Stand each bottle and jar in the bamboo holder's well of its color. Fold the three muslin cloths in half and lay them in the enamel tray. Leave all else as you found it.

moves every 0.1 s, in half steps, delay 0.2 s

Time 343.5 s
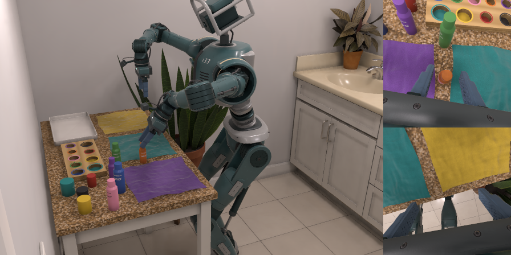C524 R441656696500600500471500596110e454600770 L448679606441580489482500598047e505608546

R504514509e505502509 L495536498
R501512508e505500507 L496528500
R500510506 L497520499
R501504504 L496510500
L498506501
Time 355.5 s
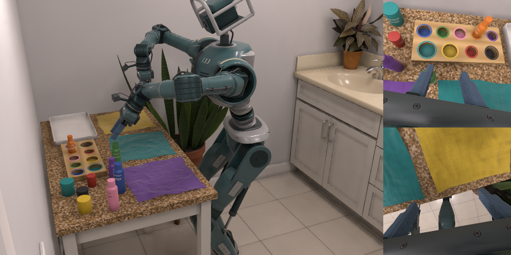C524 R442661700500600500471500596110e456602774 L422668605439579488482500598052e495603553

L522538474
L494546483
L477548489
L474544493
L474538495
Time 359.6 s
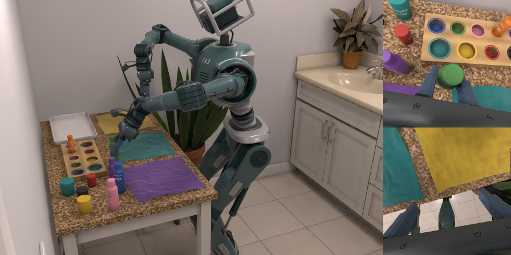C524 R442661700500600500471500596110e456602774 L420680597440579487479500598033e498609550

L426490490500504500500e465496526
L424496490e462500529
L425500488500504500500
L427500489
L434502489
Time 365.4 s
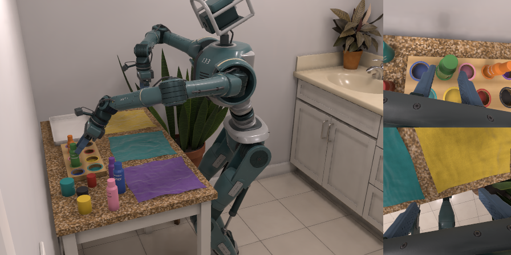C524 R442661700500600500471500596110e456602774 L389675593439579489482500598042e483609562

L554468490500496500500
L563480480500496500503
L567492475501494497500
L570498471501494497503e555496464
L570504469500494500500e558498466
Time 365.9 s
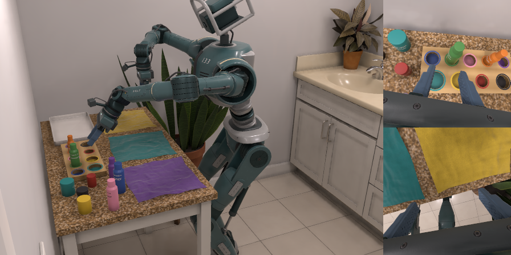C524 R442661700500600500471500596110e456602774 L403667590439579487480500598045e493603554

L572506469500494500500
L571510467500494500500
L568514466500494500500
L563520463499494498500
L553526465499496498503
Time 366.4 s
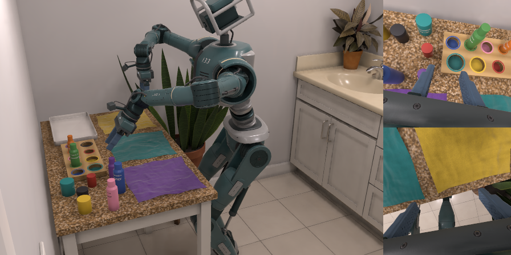C524 R442661700500600500471500596110e456601774 L422668582440579484474500597046e509605545

L529540470500496500500
L505550474
L484554480499498498500
L474548486
L473542491
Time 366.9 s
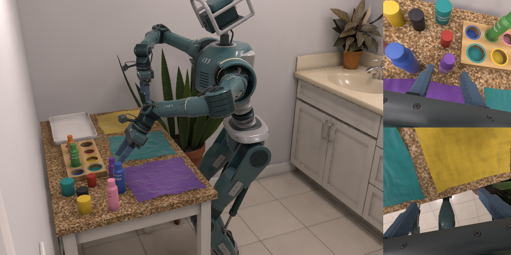C524 R442661700500600500471500596110e456601774 L430678574441579482471500596049e520611540

L476536492
L479528495
L483524496
L490516495
L494510496
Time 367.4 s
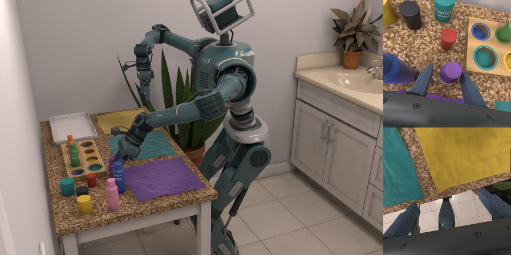C524 R442661700500600500471500596110e456601774 L424688572442579482471500596049e513613542

L497504499
hold
hold
L500500500500500500497
hold
hold
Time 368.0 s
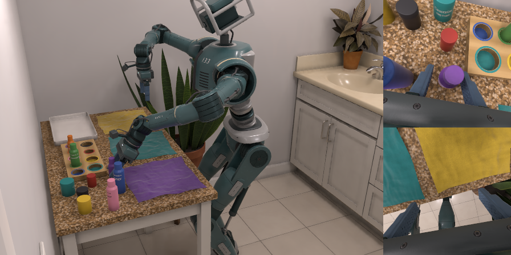C524 R442661700500600500471500596110e456601774 L423690571441579482471500596049e511614543

L500500500500500500497
hold
L500500500500500500497
hold
L500500500500500500497
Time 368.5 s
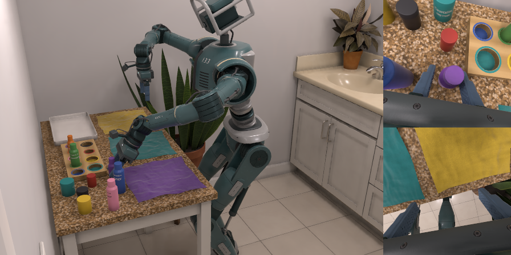C524 R442661700500600500471500596110e456601774 L423690571441579482471500596040e511614543

hold
L500500500500500500497
hold
L500500500500500500497
hold
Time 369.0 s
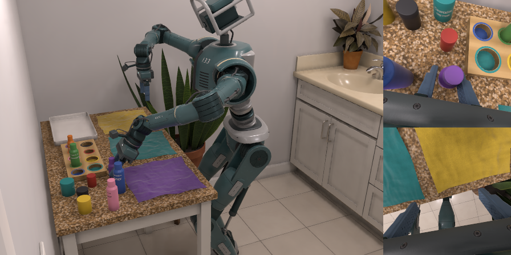C524 R442661700500600500471500596110e456601774 L423690571441579482471500596034e511614543

L500500500500500500497
hold
L500500500500500500497
L500500500500500500497
L500500500500500500497
hold
L500500500500500500497
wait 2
L500498500
L500492500
L500486500
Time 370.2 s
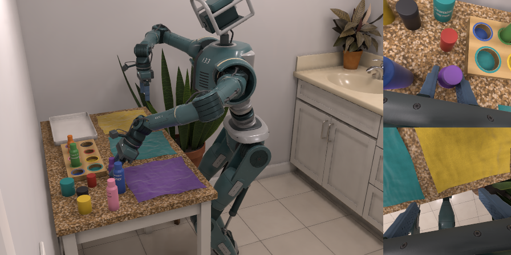C524 R442661700500600500471500596110e456601774 L423690571441579482471500596030e511614543

L501480502
L499472503
L497466503
L495462508
L492462518
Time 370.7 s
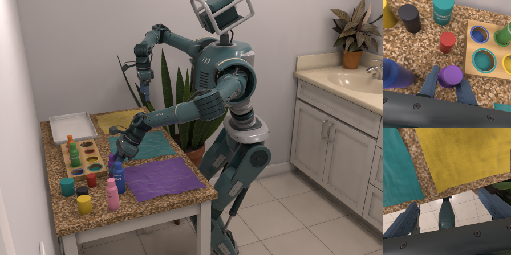C524 R442661700500600500471500596110e456601774 L423686572441579482471500596030e513613542

L484470532
L478480543
L471488549
L471492554500502500500
L469494559500506500500e450490527
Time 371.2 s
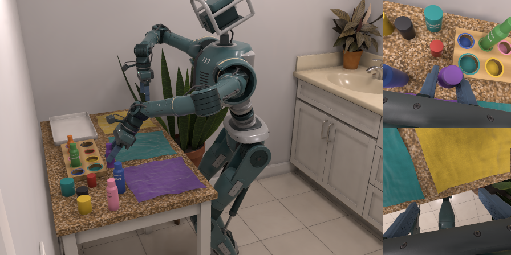C524 R442661700500600500471500596110e456601774 L419677578441579482471500596030e509610544

L468496561500508500500e451490529
L466498564500510500500e449490534
L464500565500512500500
L463500565501512502500
L461500568501514502500
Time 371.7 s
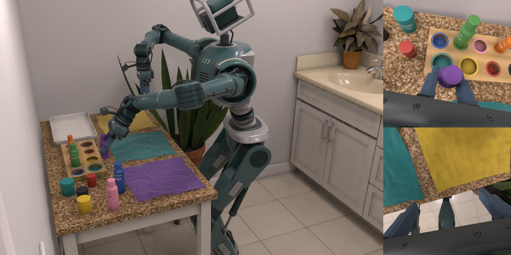C524 R442661700500600500471500596110e456602773 L411676593441579485476500597030e495608552

L462498570500514500500
L461498568500514500500e455498545
L459498567500514500500e457498546
L458498565500514500500e460500547
L457500563500512500500e461504549
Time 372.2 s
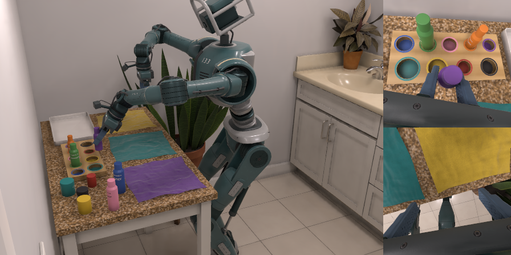C524 R442661700500600500471500596110e456602773 L401676611439579492488500599030e483608562

L456500559500510500500e463506550
L452500554500508500500e466508551
L450500549500506500500e468510552
L448498539e472510551
L447500529501502502500
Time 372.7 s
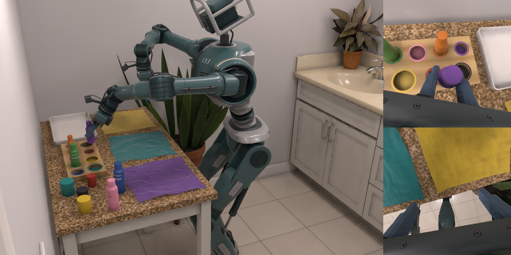C524 R442661700500600500471500596110e456602773 L389676628439579498498500600030e472610576

L447500518
L446502510
L450504504500500500500
L455506500
L464510496
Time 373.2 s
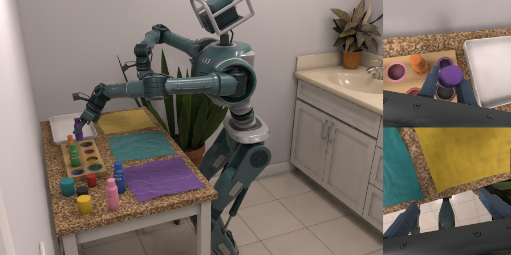C524 R442661700500600500471500596110e456602773 L375676635439579500500500600030e466614589

L473516495
L484522497
L494520500
L500516500
L499510498
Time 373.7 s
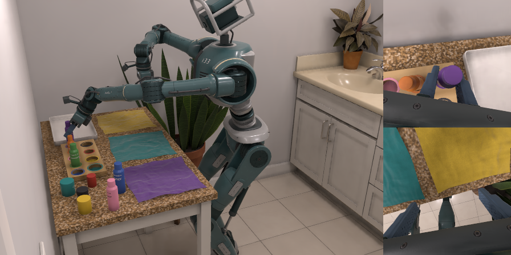C524 R442661700500600500471500596110e456602773 L366680634439579500500500600030e463620597

hold
hold
hold
hold
L500500500
hold
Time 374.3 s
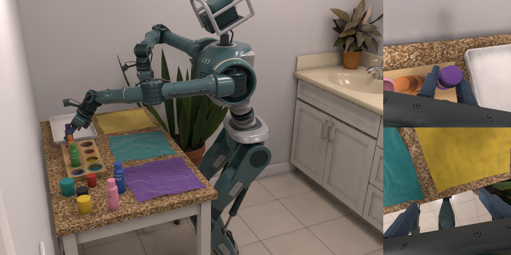C524 R442661700500600500471500596110e456602774 L366682634438579500500500600030e463621597

L500502500
hold
L500502500
L500502500
L501504502
L501504502
L500504500
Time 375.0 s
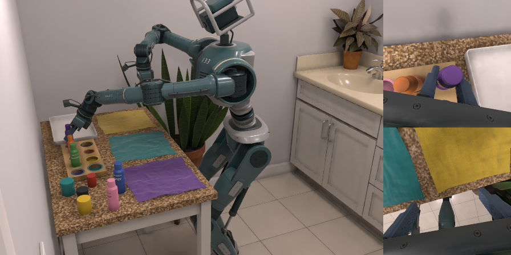C524 R442661700500600500471500596110e456602774 L366683634438579500500500600030e463622597

L500504500
L500504500
L500504500
L500506500
L500506500
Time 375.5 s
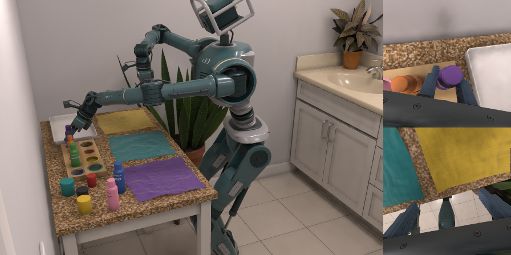C524 R442661700500600500471500596110e456602774 L366684634438579500500500600030e463622598

L500506500
L500506500
L500506500e498496505
L500506500
L500504500
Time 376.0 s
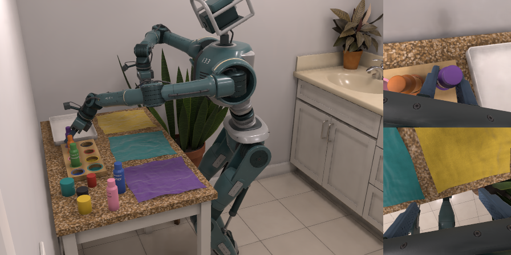C524 R442661700500600500471500596110e456602774 L366686634438579500500500600030e463623598

hold
L500502500
L500502500
L500504500
hold
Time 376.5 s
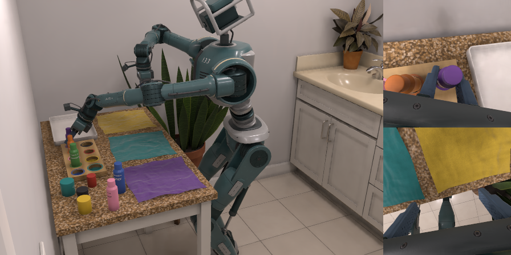C524 R442661700500600500471500596110e456601774 L366687635439579500500500600030e463623599

hold
L500502500499500498509
hold
L500502500
hold
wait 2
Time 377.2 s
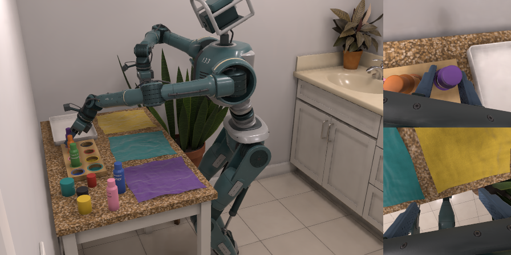C524 R442661700500600500471500596110e456601774 L366687635439579499500500600039e463623599

L502498499
L502496499
L506490500
L509486501
L511482500
L515478499
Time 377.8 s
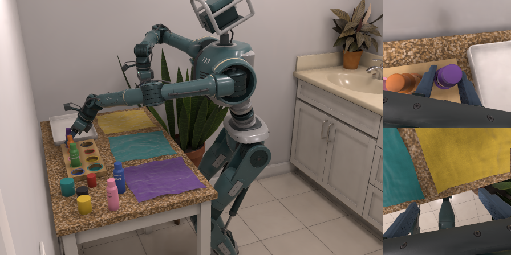C524 R442661700500600500471500596110e456601774 L367687635439579499500500600039e463623598

L517474500
L520470501
L522468500
L525462499
L530462495
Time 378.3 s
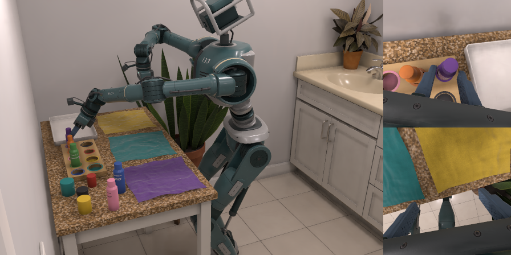C524 R442661700500600500471500596110e456601774 L371681634439579499500500600039e464618593

L533464490501498502500e517462466
L537472480
L540478470500496500500
L543484460501494497500
L545486455502494499503
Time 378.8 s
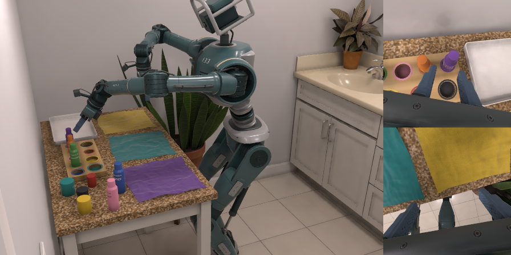C524 R442661700500600500471500596110e456601774 L379671632438579499499500600039e468609584

L546490453500494500500
L546492451500494500500
L547494448499494498500e536488454
L548494446499492498503e539488455
L550494445500490500500e544488453
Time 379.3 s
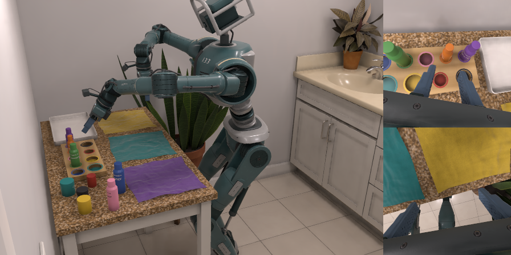C524 R442661700500600500471500596110e456601774 L391668620439579496493500600042e477606570

L552496444500490500500
L551496442500490500500
L550498440500490500504
L548498441500490500500
L550498440499490498500e554498462
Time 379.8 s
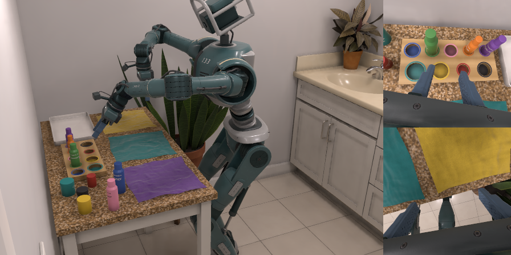C524 R442661700500600500471500596110e456602774 L404666605439579491485500599045e489604558

L550500440499488498500e554496467
L550500440500488500503
L548500441500490500500
L548500441500490500500
L548502441499490498500
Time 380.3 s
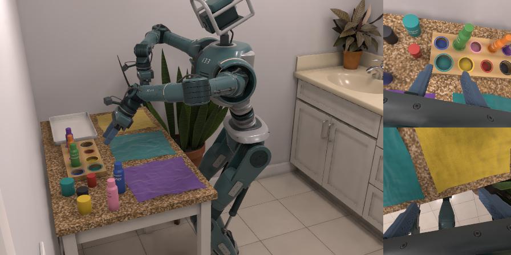C524 R442661700500600500471500596110e456602774 L418666589440579485475500597052e504604547

L547502442499492498503
L545502443500494500500
L543504445500492500500
L542506446500492500500
L538508447
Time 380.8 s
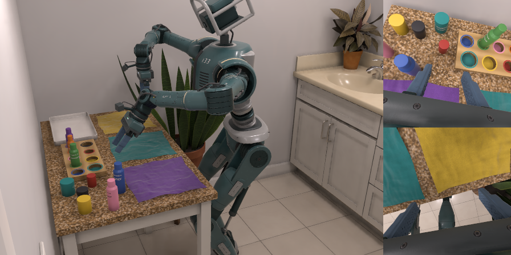C524 R442661700500600500471500596110e456602774 L430666574442579481468500595055e522609540

L534512449500496500500
L527518452
L510526458499496498500
L496536467
L484538480
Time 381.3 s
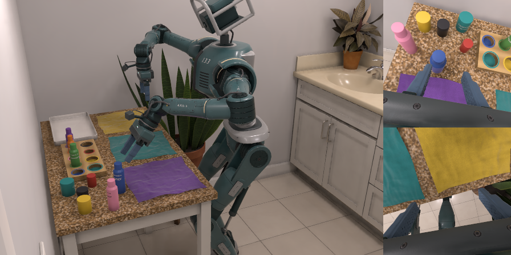C524 R442661700500600500471500596110e456602774 L439669560442579478464500593055e538615538

L478538487e475494501
L478534491e471490502
L479530491
L484526491
L487524494
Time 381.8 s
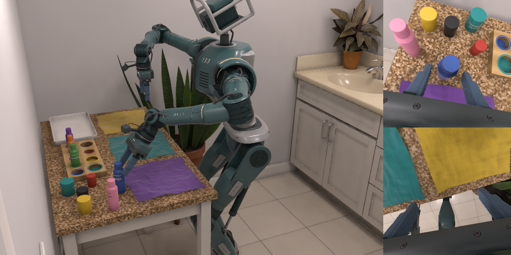C524 R442661700500600500471500596110e456601774 L436677555443579477463500593055e534615538

L488520496
L490514497498500501500e489512500
L492510496
L497506497
hold
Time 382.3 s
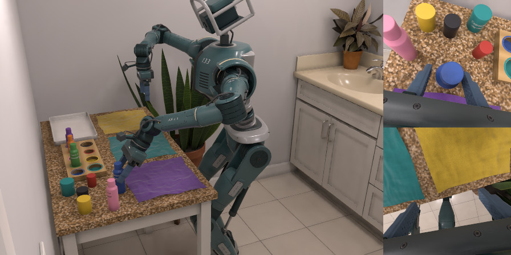C524 R442661700500600500471500596110e456602774 L432684553443579477463500593055e529615538

hold
L500500500500500500497
hold
L500500500500500500497
hold
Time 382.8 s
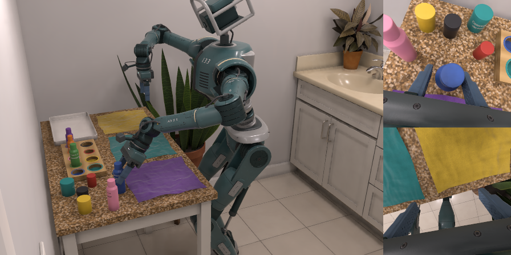C524 R442661700500600500471500596110e456602773 L431685553443579477462500593052e528616538

L500500500500500500497
hold
L500500500500500500497
hold
L500500500500500500497
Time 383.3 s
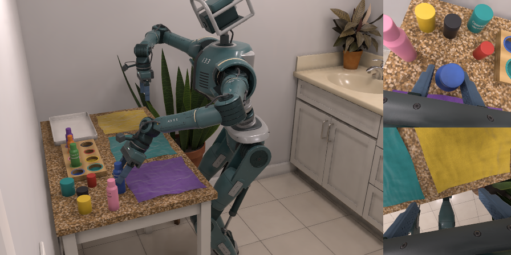C524 R442661700500600500471500596110e456602774 L431685553443579477462500593043e528616538

hold
L500500500500500500497
hold
L500500500500500500497
hold
